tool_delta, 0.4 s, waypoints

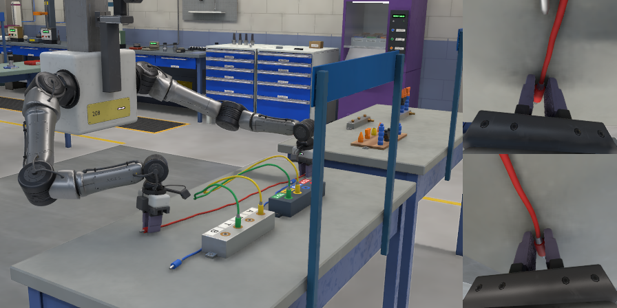R -227 626 1564, -8 99 -7, 65 0 -76, 17. L 294 626 2129, 7 99 8, -73 0 68, 18. Base. Camera 1460, 0 25 97, 100 -1 0

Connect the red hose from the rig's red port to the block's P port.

R501500496498503501484 L500499495502503497482 B500500500
